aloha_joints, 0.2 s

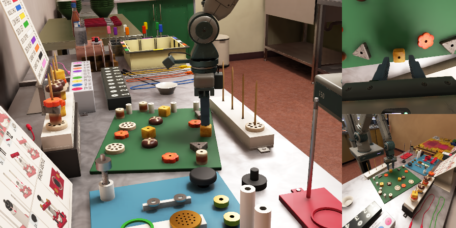R joints -16 35 -13 111 13 35 5, 531 47 60, 0 0 -100, -19 -98 0, 41. Torso joints 489. Base. Camera 690 975 422, -7 -93 -35, -99 10 -5
[-0.277, 0.613, -0.227, 1.946, 0.236, 0.611, 0.083, 0.37, 0.489, 0.000, 0.000, 0.000]

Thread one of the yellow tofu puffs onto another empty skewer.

[-0.271, 0.651, -0.220, 1.949, 0.255, 0.572, 0.098, 0.35, 0.489, 0.000, 0.000, 0.000]
